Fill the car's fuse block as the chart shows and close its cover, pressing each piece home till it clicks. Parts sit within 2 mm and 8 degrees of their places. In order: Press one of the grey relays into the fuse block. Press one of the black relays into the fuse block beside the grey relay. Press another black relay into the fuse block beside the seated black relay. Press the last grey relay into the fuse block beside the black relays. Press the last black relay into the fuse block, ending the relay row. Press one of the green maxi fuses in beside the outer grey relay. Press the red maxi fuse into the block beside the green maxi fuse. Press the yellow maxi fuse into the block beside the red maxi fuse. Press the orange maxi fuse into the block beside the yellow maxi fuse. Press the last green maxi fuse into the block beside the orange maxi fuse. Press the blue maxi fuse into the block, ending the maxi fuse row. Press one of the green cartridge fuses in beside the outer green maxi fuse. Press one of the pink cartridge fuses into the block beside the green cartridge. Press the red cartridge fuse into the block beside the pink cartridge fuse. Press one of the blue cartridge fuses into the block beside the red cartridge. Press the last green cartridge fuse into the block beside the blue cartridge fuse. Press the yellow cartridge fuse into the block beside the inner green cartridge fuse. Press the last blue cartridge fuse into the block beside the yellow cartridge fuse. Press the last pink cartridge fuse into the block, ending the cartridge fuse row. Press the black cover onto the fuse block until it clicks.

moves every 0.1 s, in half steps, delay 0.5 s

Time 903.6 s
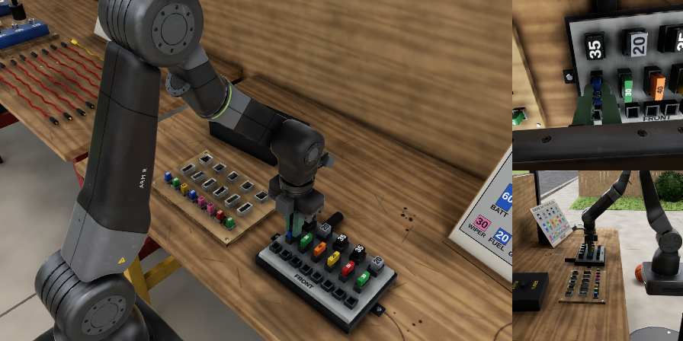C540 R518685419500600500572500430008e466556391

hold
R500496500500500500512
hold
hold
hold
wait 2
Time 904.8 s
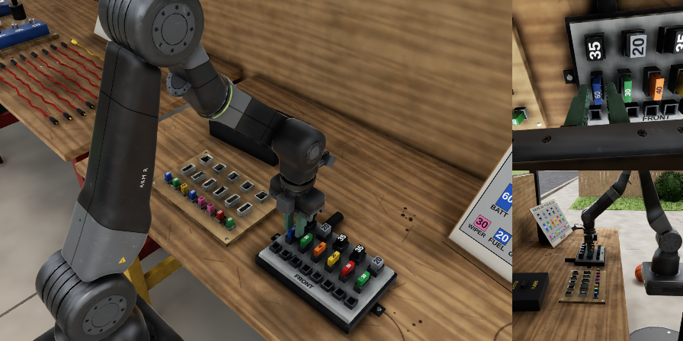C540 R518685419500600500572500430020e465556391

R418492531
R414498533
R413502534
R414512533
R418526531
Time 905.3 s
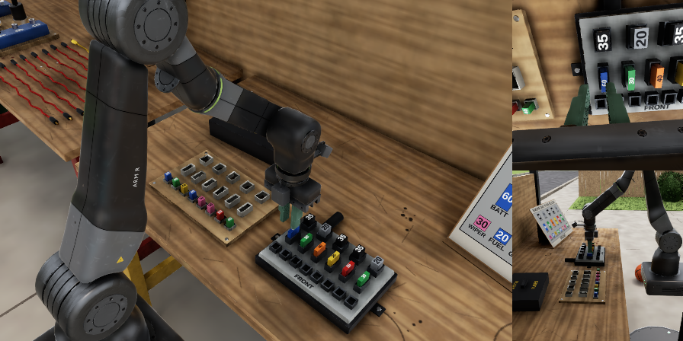C540 R514679421500600500572500430020e460553388

R437536524
R461542514
R484534506
R494518501
hold
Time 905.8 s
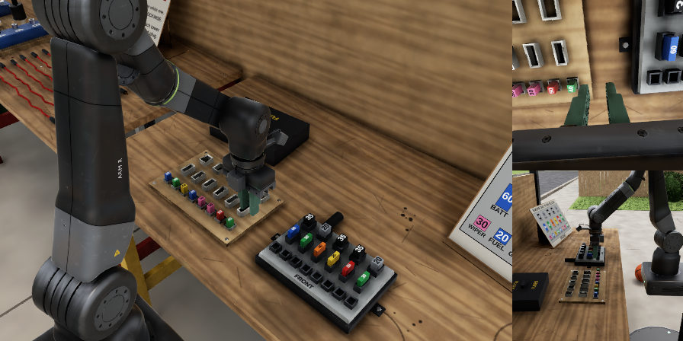C540 R491679430500600500572500430020e448550388

hold
hold
hold
R501512498
R501524498
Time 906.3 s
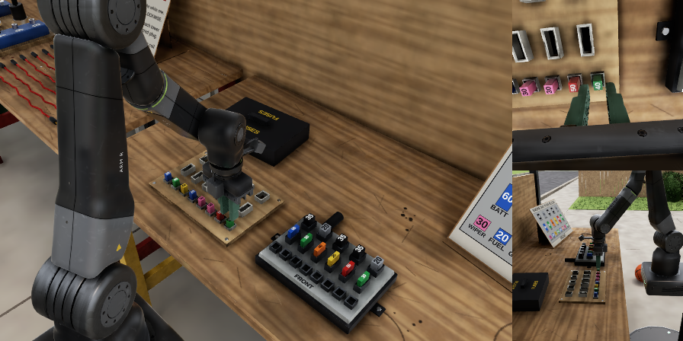C540 R482687433500600500572500430020e447552395

R500526500
R498518499
R498508499
R499502497
hold
R501500498500500500480
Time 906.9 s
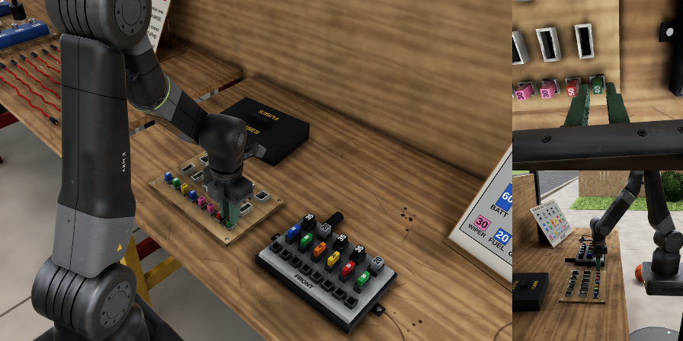C540 R482691433500600500572500430020e448553397

hold
hold
hold
hold
hold
R498490499
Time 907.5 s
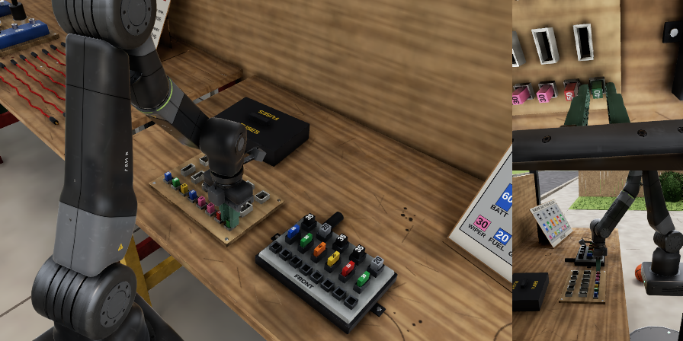C540 R482693433500600500572500430020e449554399

R498476499
R507456490
R522440479
R543440459
R564458440
R577478427
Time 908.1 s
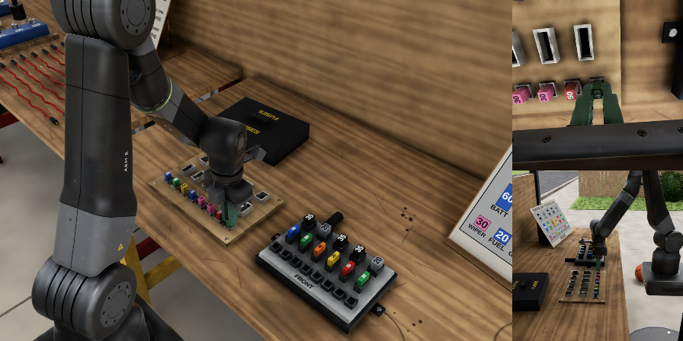C540 R482691433500600500572500430011e449554399

R582492423
R584498424
R584500424
R584500422
R584500422
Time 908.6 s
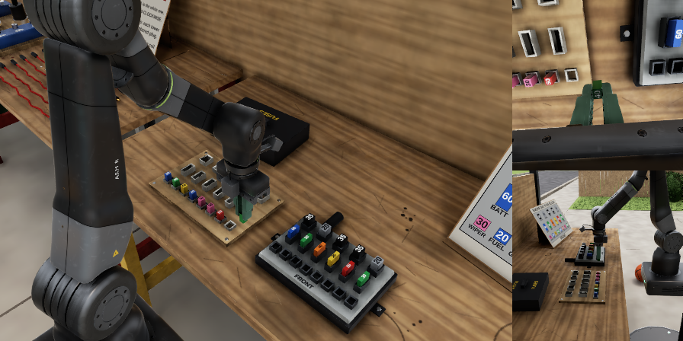C540 R493679424499600501572501430011e448549385

R584502422
R585502423
R584502424
R582506423
R572512431
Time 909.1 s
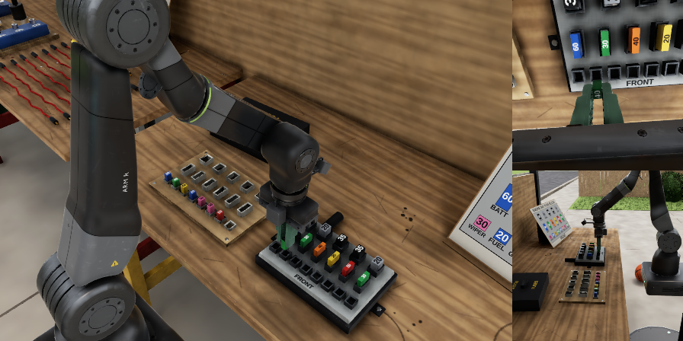C540 R515678404499600501572501430011e457550380

R556522447
R536522466
R515512486
hold
hold
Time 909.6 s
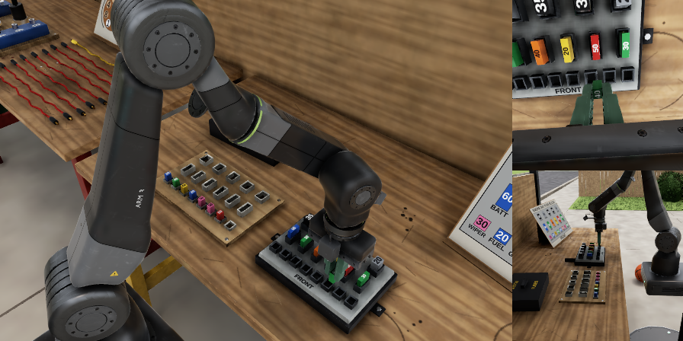C540 R537679384499600501572501430011e471554375

hold
hold
R497508501
R497518501
R497520501
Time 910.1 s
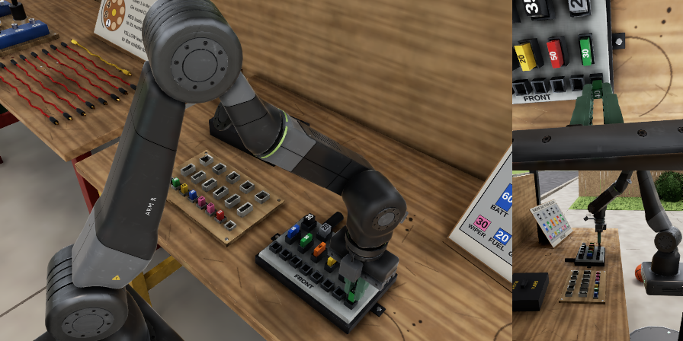C540 R543682378500600500572500430011e479557374

R497516501
R500520500
R500524500
R500524500
hold
R498506499
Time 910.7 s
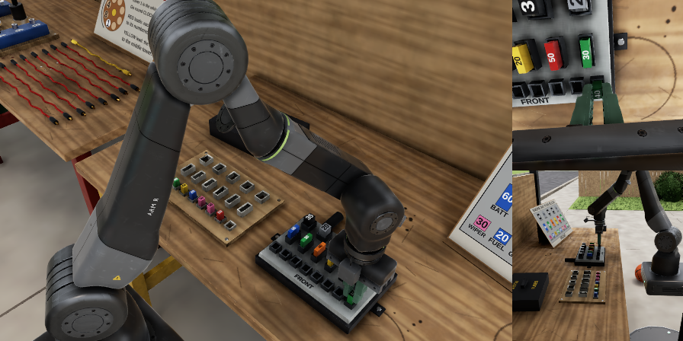C540 R543685378499600500572501430011e481558374

R498496499
R498494499
hold
hold
R497494501499500497510
R497494501499500497509
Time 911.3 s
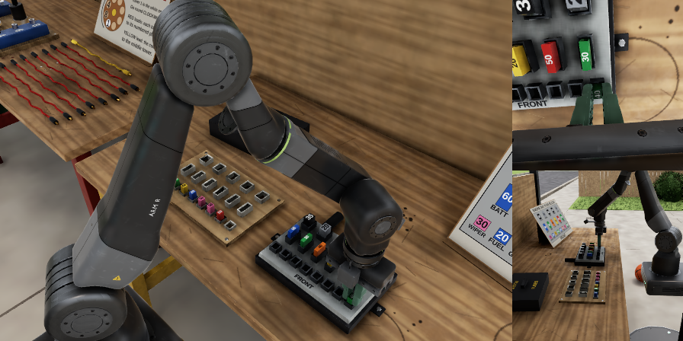C540 R543687378500600500572500430011e482559375

hold
hold
R498496499
hold
R497490501
R497472501
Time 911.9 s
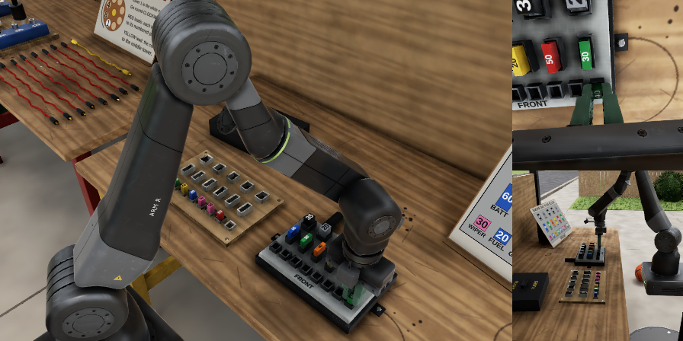C540 R543687378500600500572500430011e482559375

R485462511
R464462531
R442470552
R428484565
R422494570
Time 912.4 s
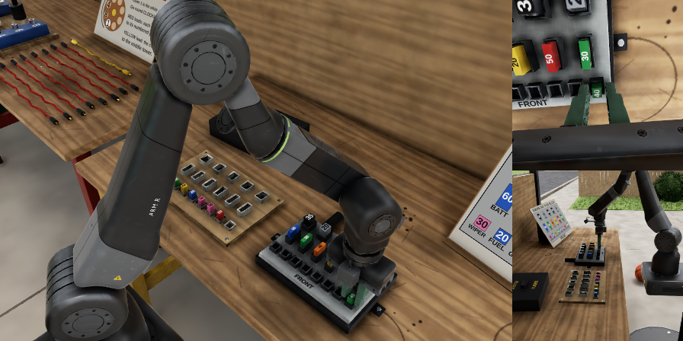C540 R543686378500600500572500430020e481558374

R419498571
R419498571
R421498572
R422498570
R422500570
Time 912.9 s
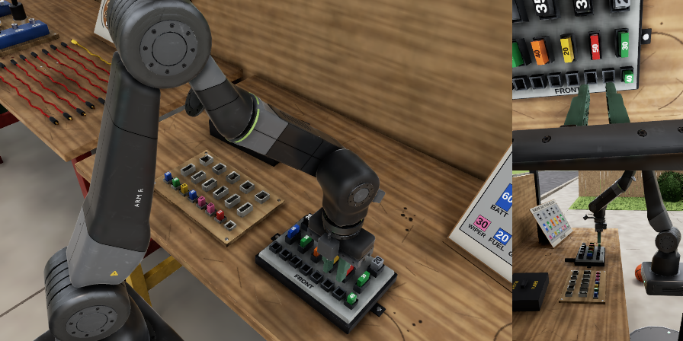C540 R533678387501600500572499430020e469553376

R421500572
R421500572
R422500570
R422500570
R421500572
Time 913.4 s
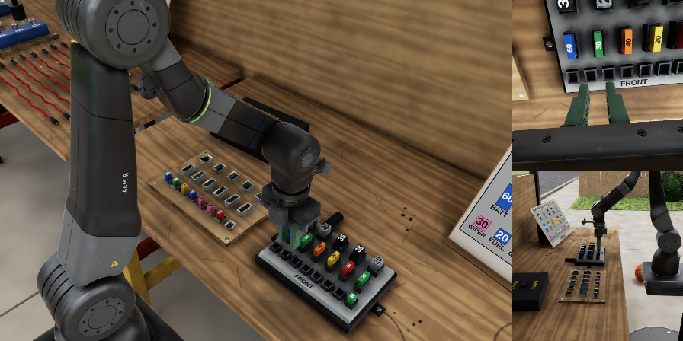C540 R512678406501600499572499430020e456550380

R421502572
R424508571
R426522568
R440536555
R460544536
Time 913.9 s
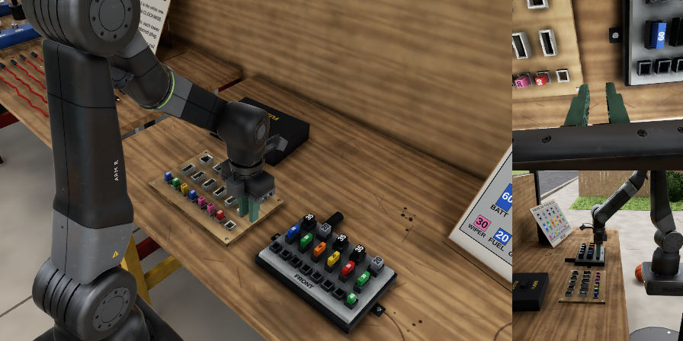C540 R492678425501600499572499430020e447549384

R483538517
R494520505
hold
R501498498502500501500
hold
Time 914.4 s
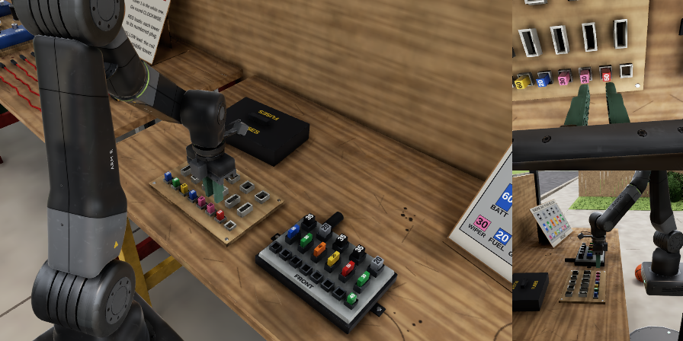C540 R472682443501600499572499430020e441551394

R501500498
R499508497
R501520498
R501526498
R501522498
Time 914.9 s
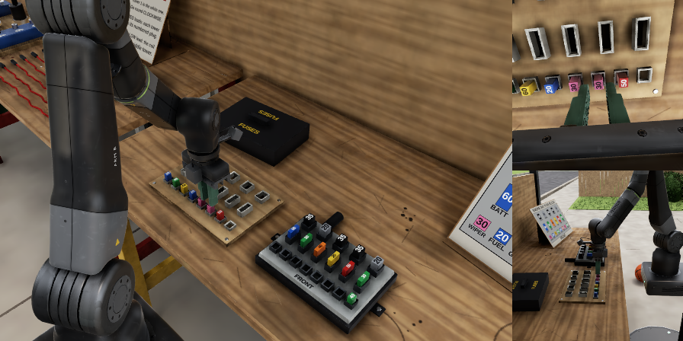C540 R470687445501600500572499430020e441553399

R499514497
hold
hold
R500498500500500500480
hold
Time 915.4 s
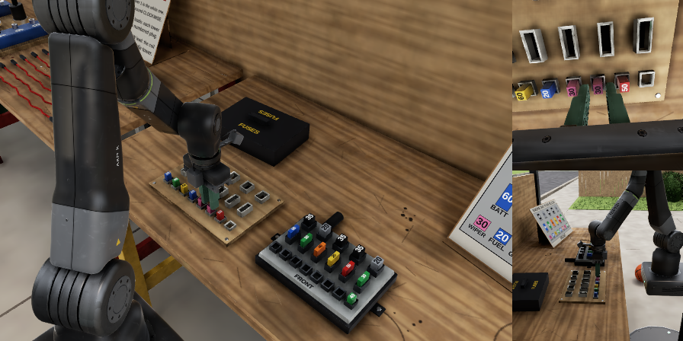C540 R470691445500600500572500430020e442555402

hold
R499500497
hold
hold
R499498497
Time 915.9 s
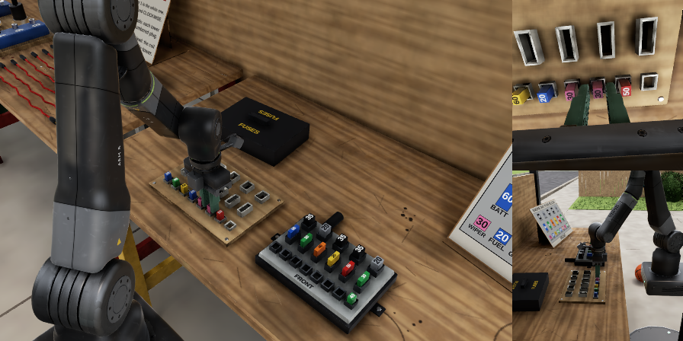C540 R470693445500600500572500430020e443556404

R499484497
R502466497
R515448486
R531438470
R551448450
R569468436
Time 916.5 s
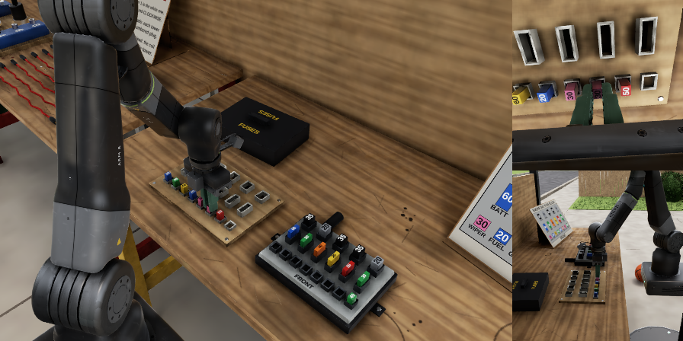C540 R470692445500600500572500430011e443555404

R580486427
R582494423
R582498423
R581500425
R581500425
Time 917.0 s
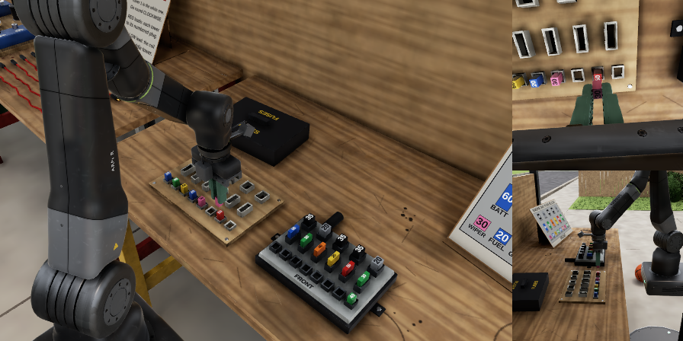C540 R478680437500600501572500430011e442550391

R582500423
R582500423
R581502425
R581502425
R582502423
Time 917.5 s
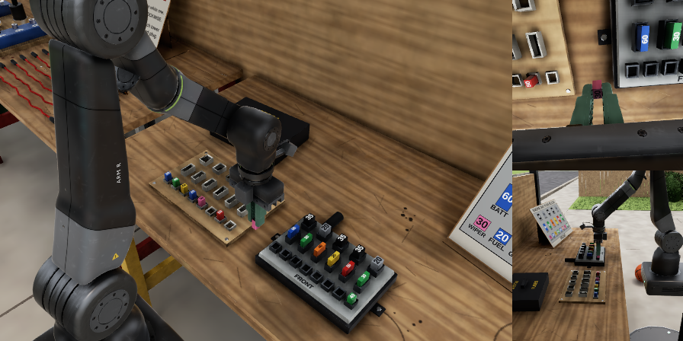C540 R500678418500600501572501430011e450549383

R582504423
R579508428
R563516441
R544522458
R525516478
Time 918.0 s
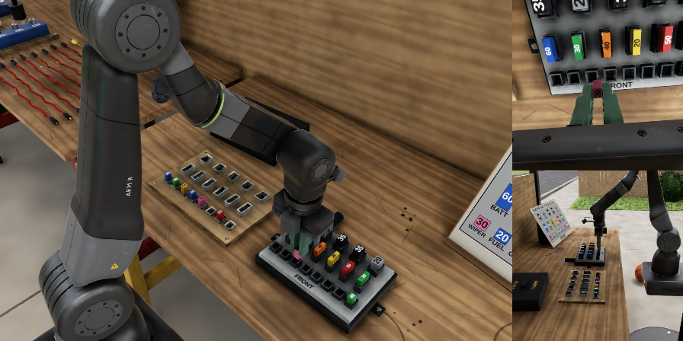C540 R521678398500600501572501430011e461551379

R507506493
R498500499
hold
R497502501
R499510502
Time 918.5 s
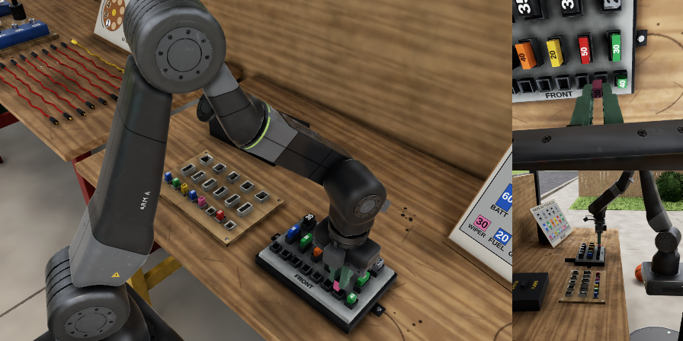C540 R538682383500600500572501430011e474555375

R499516502
R497518501
R499518502
R499522502
R499526502
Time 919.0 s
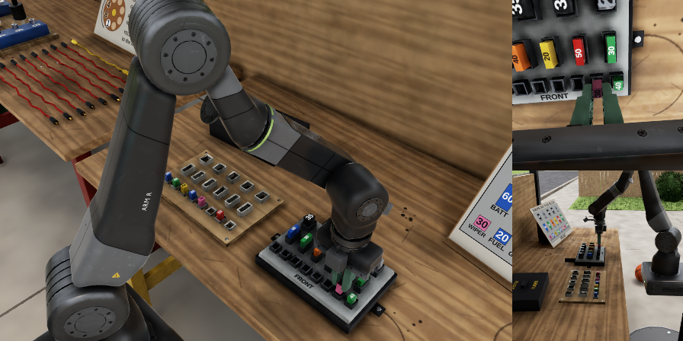C540 R538683383500600500572500430011e476556375

R499526502
hold
R499508502
R499496502
R499494502
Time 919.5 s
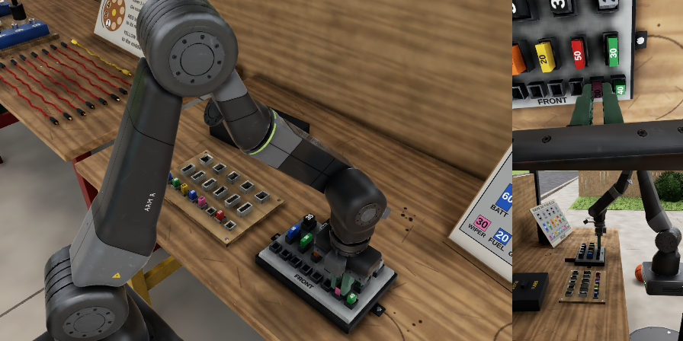C540 R538686383500600500572500430011e478557376

hold
hold
R499494502500500500510
R499494502500500500509
hold
hold
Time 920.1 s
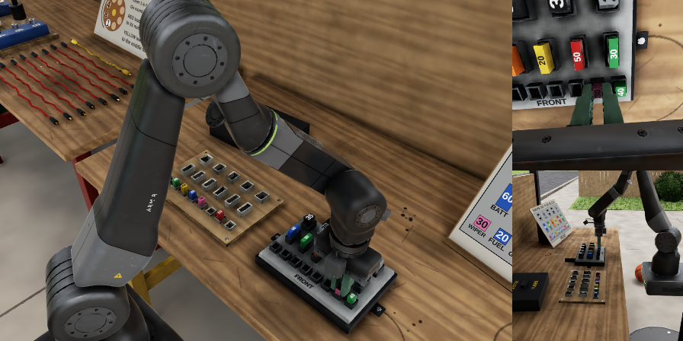C540 R538687383500600500572500430011e478557377

hold
hold
R498490499
R498472499
R482462512
R458464536
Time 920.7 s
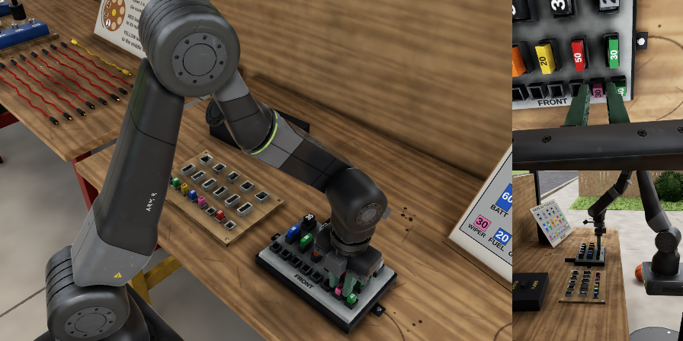C540 R538686383500600500572500430020e478557377

R434474556
R420484569
R416494576
R416498576
R414500574
R414500574
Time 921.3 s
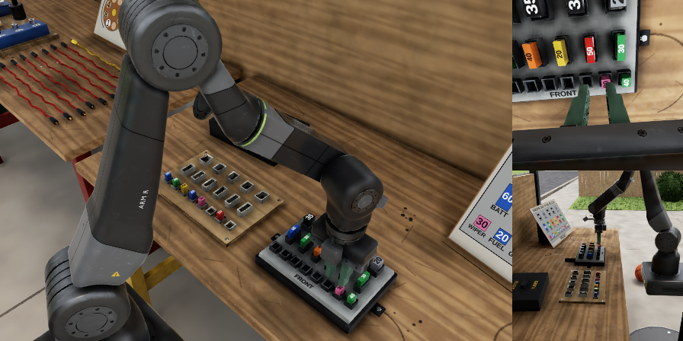C540 R535680386500600500572500430020e471554376

R415500577
R415498577
R416500576
R416500576
R416508576
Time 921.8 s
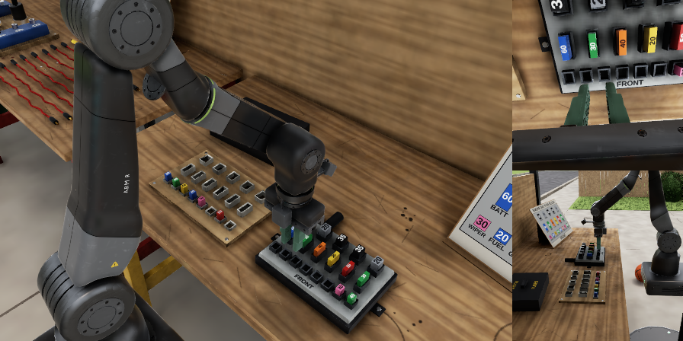C540 R513678405500600499572499430020e457550380

R417518574
R433534561
R457548541
R478542521
R492522509
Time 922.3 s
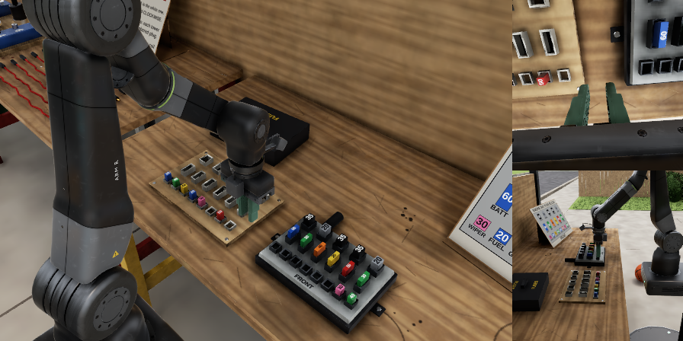C540 R491678425500600499572499430020e447549385

R497504501
hold
hold
hold
hold
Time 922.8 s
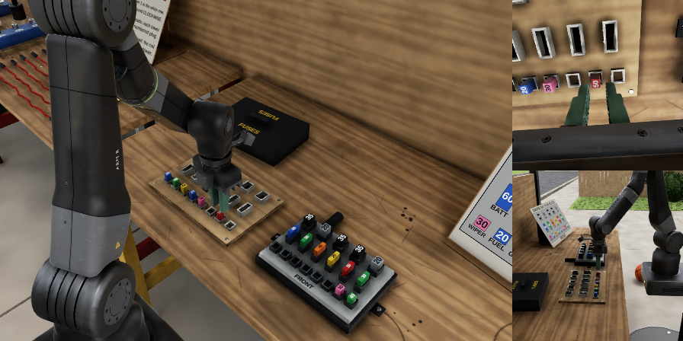C540 R476687439500600499572499430020e444552396

R501500498
hold
R501498498
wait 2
R501514498
R501526498
R499528497
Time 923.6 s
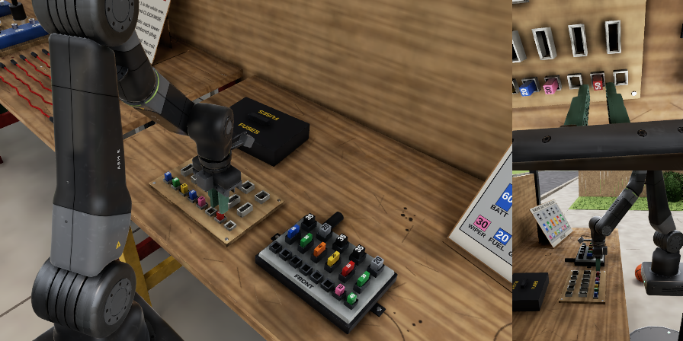C540 R476687439500600500572500430020e444553397

R498518499
R499510497
hold
hold
R498498499502500501480
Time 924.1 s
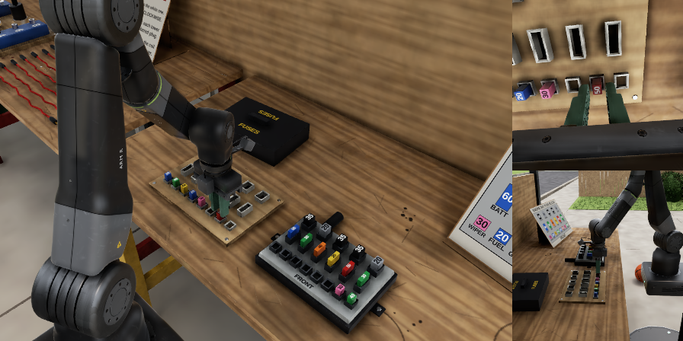C540 R476691439500600500572500430020e445554399

hold
hold
hold
R501496498
R501484498
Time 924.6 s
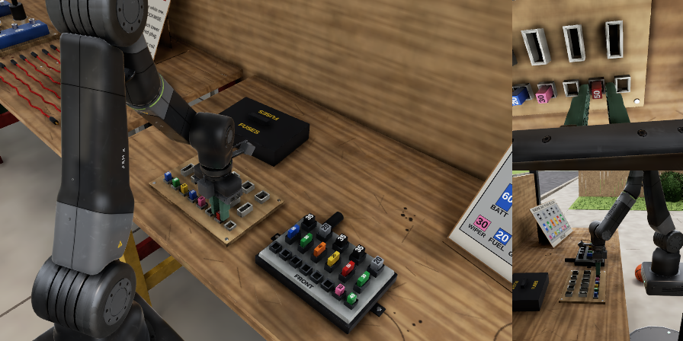C540 R476693439500600500572500430020e446555402

R502468497
R512448486
R527438472
R549448454
R567468439
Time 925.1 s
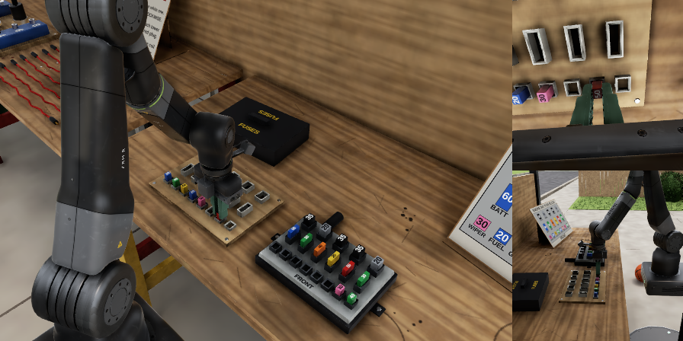C540 R476692439499600500572501430011e446555401

R577484432498500499500
R577494427
R580498427
R580500427
R580502427
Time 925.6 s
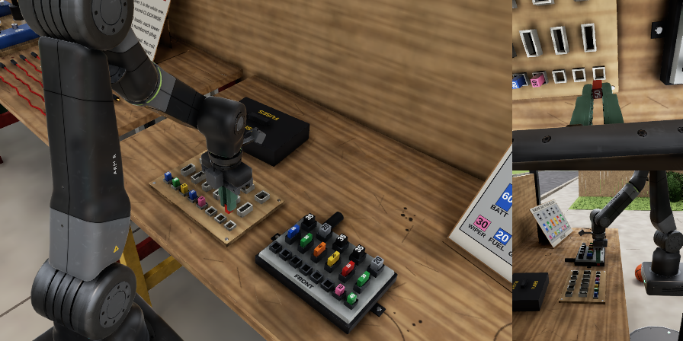C540 R484680432499600501572501430011e445550389

R577502427
R579500428
R579502428
R577506427
R575510430
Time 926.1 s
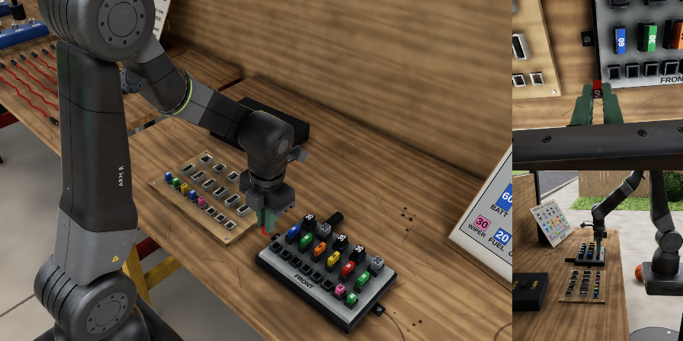C540 R505678413499600501572501430011e452549382

R562516443
R543522459
R521518480
R506506495
hold
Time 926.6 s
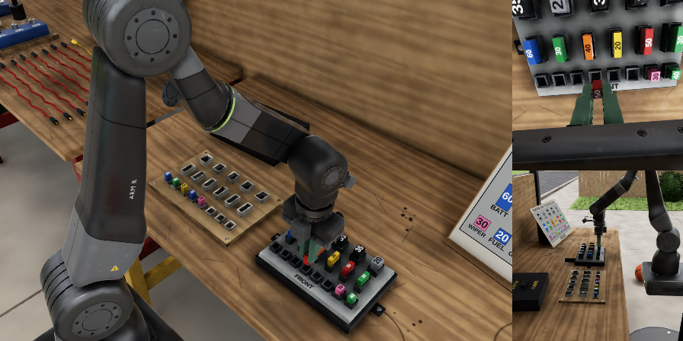C540 R525679394499600501572501430011e464552378

hold
hold
hold
R497500501
R494500501
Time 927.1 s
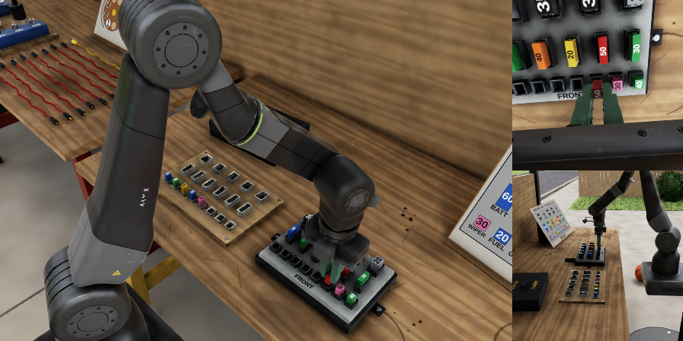C540 R533683387499600500572500430011e473555377

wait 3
R498508499
R498516499
R498518499
R500516500501500498500
R498520499
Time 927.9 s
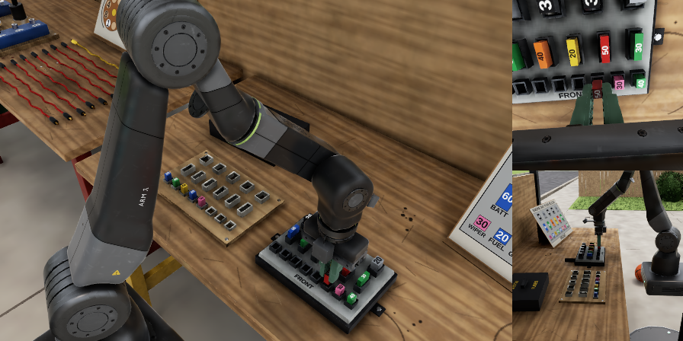C540 R533683387500600500572500430011e473555377

R498522499
R500524500
hold
R497504501
R497496501
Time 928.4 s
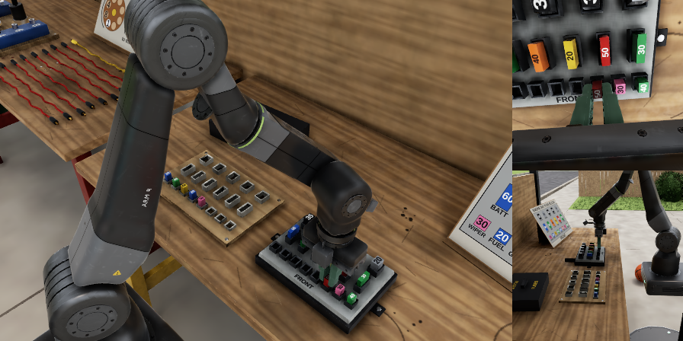C540 R533686387500600500572500430011e475556378

R498494499
hold
hold
R498494499500500500510
R497494501498500499509
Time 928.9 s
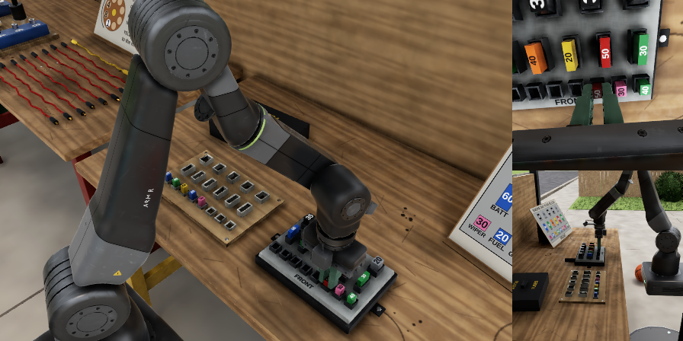C540 R533687387500600500572500430011e476556378

hold
hold
R498498499
hold
R498490499
R498474499
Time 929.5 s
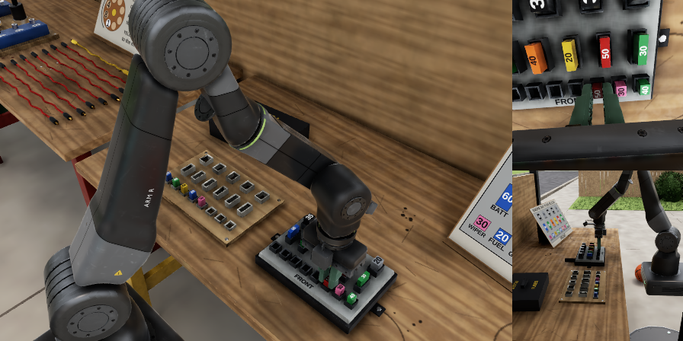C540 R533687387500600500572500430021e475556378

R485462511
R462460534
R439470553
R426484565
R421494572
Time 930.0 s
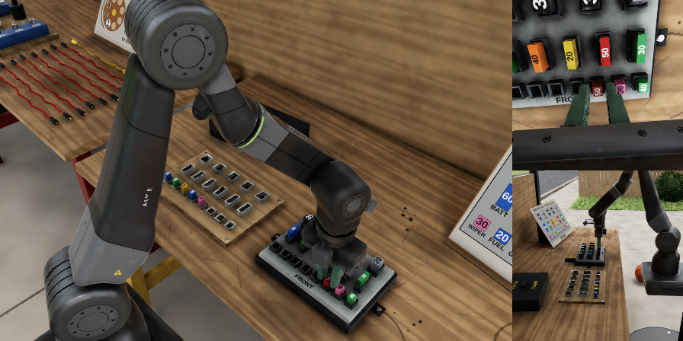C540 R533685387500600500572500430020e474556378

R420498573502500501500
R418498572
R418498572
R418500572
R420500573
